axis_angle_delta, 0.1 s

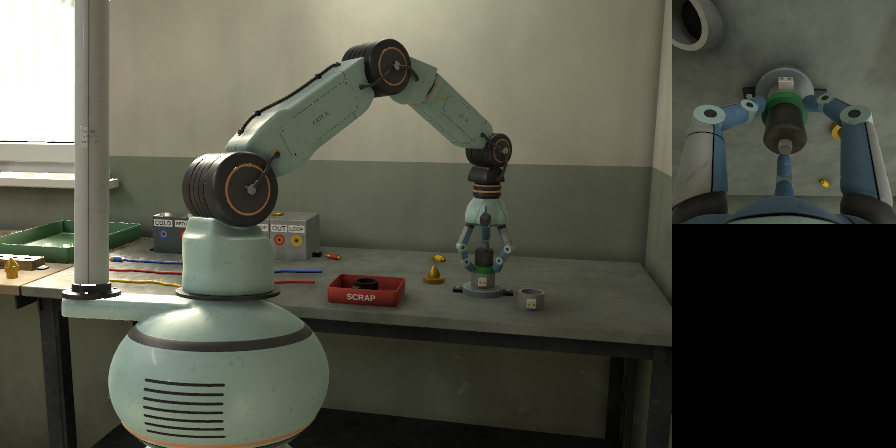R 442 -425 65, 0 0 -100, 55 83 0, 47, tips 0 -31 145, 28 16 146, -27 16 145. Base. Camera -1098 -354 422, 97 16 -17, 17 -99 0

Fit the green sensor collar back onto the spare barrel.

position: 0.0 0.0 0.2; gripper: 4.8; thumb: 0.0 -0.2 0.0; index: 0.2 0.1 0.0; middle: -0.2 0.1 0.0
base: 0.0 0.0 0.0
